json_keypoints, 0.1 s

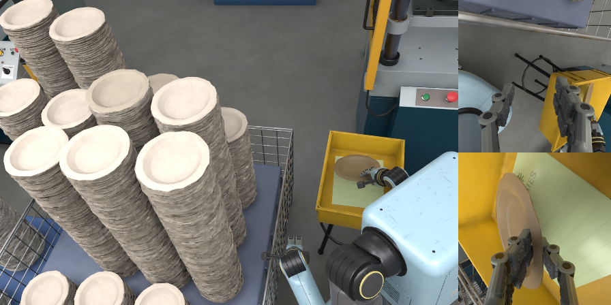R 450 -279 541, 62 -14 -77, -76 16 -63, 5. L 330 192 643, 44 -37 -82, 63 -53 57, 55. Camera -132 559 1944, 58 -25 -78, -53 -84 -13
{"right": {"points": [375.4, -262.9, 633.6, 459.2, -281.3, 548.8, 440.3, -277.3, 532.9]}, "left": {"points": [277.1, 236.0, 741.5, 353.3, 172.1, 664.7, 306.5, 211.3, 621.8]}}

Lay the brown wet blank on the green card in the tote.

{"right": {"points": [374.5, -262.6, 615.3, 456.6, -280.5, 528.9, 441.4, -277.2, 516.2]}, "left": {"points": [277.3, 236.0, 741.4, 353.7, 172.0, 664.8, 306.5, 211.5, 621.6]}}
